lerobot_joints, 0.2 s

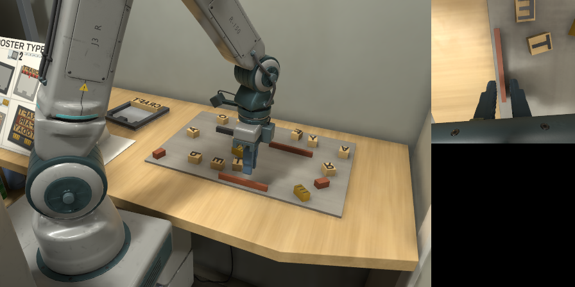R joints 52 13 11 128 -4 39 -121, 336 -251 64, 0 0 -100, 99 -14 0, 17. Torso joints 485. Base. Camera -306 -354 503, 83 24 -51, 28 -96 2
{"j1.pos": 52.1, "j2.pos": 13.3, "j3.pos": 10.8, "j4.pos": 128.0, "j5.pos": -4.0, "j6.pos": 38.7, "j7.pos": -120.5, "grip.pos": 16, "t1.pos": 485.1, "forward.pos": 0.0, "left.pos": 0.0, "turn_left.pos": 0.0}

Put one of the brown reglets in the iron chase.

{"j1.pos": 52.5, "j2.pos": 13.7, "j3.pos": 10.4, "j4.pos": 128.0, "j5.pos": -4.4, "j6.pos": 38.3, "j7.pos": -121.1, "grip.pos": 16, "t1.pos": 485.1, "forward.pos": 0.0, "left.pos": 0.0, "turn_left.pos": 0.0}
